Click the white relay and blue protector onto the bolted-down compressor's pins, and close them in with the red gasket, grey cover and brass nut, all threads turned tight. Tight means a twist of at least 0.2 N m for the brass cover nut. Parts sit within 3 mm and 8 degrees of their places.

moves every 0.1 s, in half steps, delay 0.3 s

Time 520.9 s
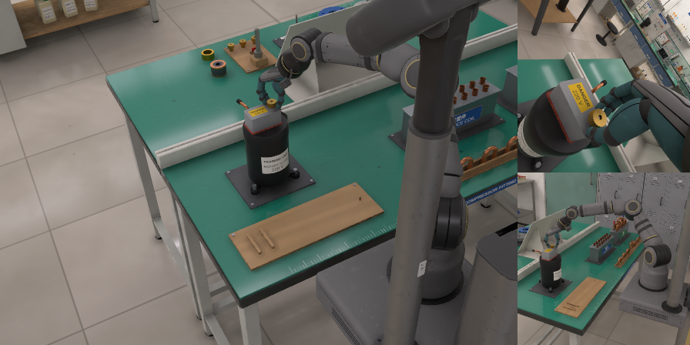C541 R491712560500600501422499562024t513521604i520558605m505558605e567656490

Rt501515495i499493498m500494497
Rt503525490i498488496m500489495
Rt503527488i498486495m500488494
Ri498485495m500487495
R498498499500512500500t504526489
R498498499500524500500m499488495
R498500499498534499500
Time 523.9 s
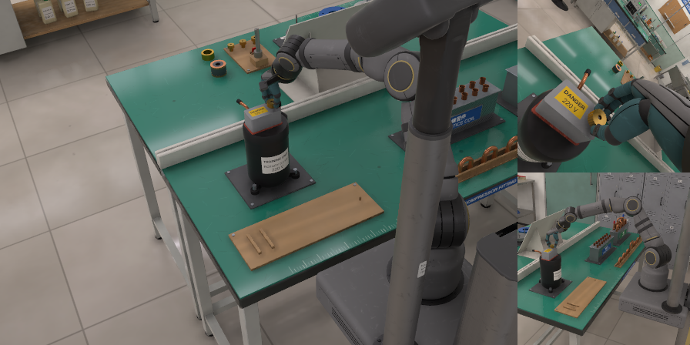C541 R491712560500600500459500591016t509526604i521554605m506553605e557648482

R497498500500506500500
R497498500500522500500
R497498500500538500500
R499498502500534500500t508528487m501489495
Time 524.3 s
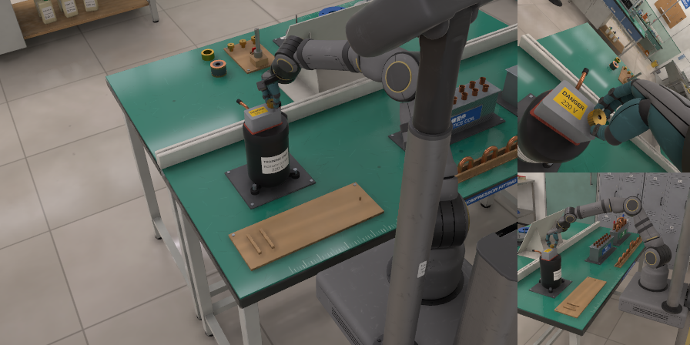C541 R491712560500600500462500592016t510526604i521555605m506553604e557648482

Rt502524489m501487494
R507496498500508500500t491514494m501487494
Rt491505499i499490497m500488495
hold
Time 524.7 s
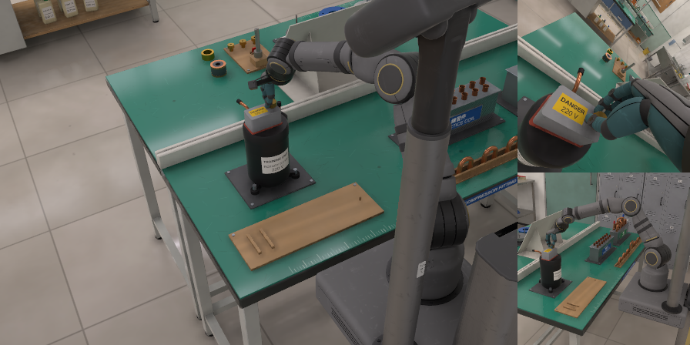C541 R489712560500600500477500597000t526539599i520551604m504552604e553648480

Rt491503499m499489496
R506490492t490498502i499494498m499492497
R506482492t489494504i499496499m499494498
R506474492t488491505i499498500m500496499
R508470493t488489505i500499500
